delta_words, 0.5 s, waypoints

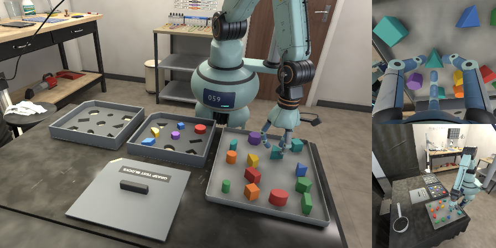R 313 472 667, 0 100 -1, -80 0 -60, 37, tips 0 -26 146, 23 14 147, -23 13 146. Base. Camera 1280, 1 51 86, 100 -3 0

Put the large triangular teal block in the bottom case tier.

R down 10 near 1 close 7t500505500i494496499m505497500 B500500500
